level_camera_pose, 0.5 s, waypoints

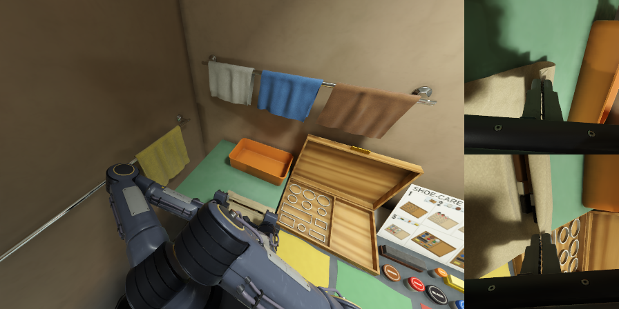R 172 696 297, 33 64 69, 29 -77 58, 2. L -28 693 388, 32 65 69, 27 -76 59, 2. Base. Head 15 45. Camera 736, 0 71 71, 100 0 0
R543674324533564569529423558002 L493673347532565569527424559002 B500500500 E500500

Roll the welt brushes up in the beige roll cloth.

R543675323533564569528423558014 L493675346532566568528425560014 E501500
